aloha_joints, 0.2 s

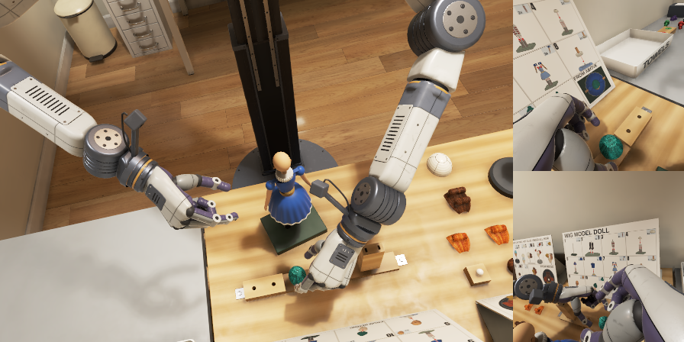R joints 63 64 -98 107 139 -3 -6, 503 -140 278, -8 82 -57, 100 9 0, 29, tips 15 17 124, 15 77 125, 6 44 74, -10 40 66, -21 39 59. L joints 50 15 -84 52 102 -23 -11, 584 -31 80, -23 -44 -87, -86 50 -3, 36, tips 15 -11 124, 15 -82 125, 6 -44 74, -10 -40 66, -21 -39 60. Torso joints 865. Base. Camera 855 -54 861, -57 -3 -82, 16 97 -15
[0.867, 0.263, -1.465, 0.912, 1.778, -0.400, -0.195, 0.38, 0.015, -0.011, 0.124, 0.015, -0.082, 0.125, 0.006, -0.044, 0.074, -0.010, -0.040, 0.066, -0.021, -0.039, 0.060, 1.101, 1.114, -1.715, 1.873, 2.433, -0.046, -0.107, 0.30, 0.015, 0.017, 0.124, 0.015, 0.077, 0.125, 0.006, 0.044, 0.074, -0.010, 0.040, 0.066, -0.021, 0.039, 0.059, 0.865, 0.000, 0.000, 0.000]

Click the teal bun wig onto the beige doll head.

[0.826, 0.209, -1.418, 0.826, 1.804, -0.405, -0.287, 0.38, 0.015, -0.011, 0.124, 0.015, -0.082, 0.125, 0.006, -0.044, 0.074, -0.010, -0.040, 0.066, -0.021, -0.039, 0.059, 1.101, 1.114, -1.715, 1.873, 2.433, -0.046, -0.108, 0.30, 0.015, 0.017, 0.124, 0.015, 0.076, 0.125, 0.006, 0.044, 0.074, -0.010, 0.040, 0.066, -0.021, 0.039, 0.059, 0.865, 0.000, 0.000, 0.000]
